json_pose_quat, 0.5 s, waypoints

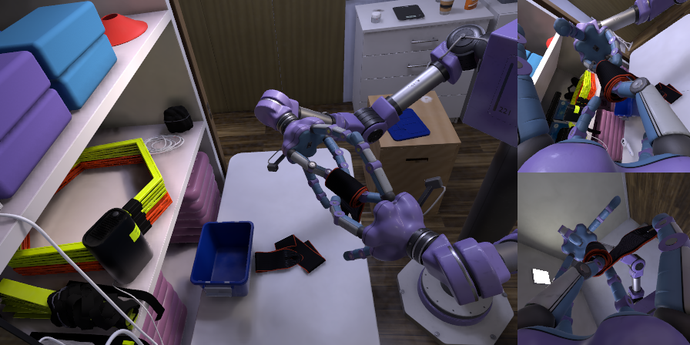R 682 -126 546, 0 98 -22, -99 -3 -16, 3, tips 0 -10 183, 115 0 177, 1 12 183, -115 0 177. L 724 -55 556, 0 -97 -22, -97 5 -22, 25, tips 0 23 179, 146 0 157, 0 -21 179, -146 0 158. Camera 1078 303 1140, -30 -66 -69, -83 54 -15
{"right": {"position": [0.682, -0.126, 0.546], "rotation": [0.477, -0.595, 0.505, 0.404], "gripper": 0.003, "thumb": [0.000, -0.010, 0.183], "index": [0.115, 0.000, 0.177], "middle": [0.001, 0.012, 0.183], "ring": [-0.115, 0.000, 0.177]}, "left": {"position": [0.724, -0.055, 0.556], "rotation": [0.386, 0.486, -0.613, 0.489], "gripper": 0.025, "thumb": [0.000, 0.023, 0.179], "index": [0.146, 0.000, 0.157], "middle": [0.000, -0.021, 0.179], "ring": [-0.146, 0.000, 0.158]}}

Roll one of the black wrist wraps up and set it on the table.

{"right": {"gripper": 0.000, "thumb": [0.000, 0.004, 0.175], "middle": [0.000, -0.007, 0.173]}, "left": {"position": [0.710, -0.057, 0.570], "rotation": [0.121, 0.143, -0.743, 0.642], "thumb": [0.000, 0.022, 0.179], "ring": [-0.147, 0.000, 0.158]}}
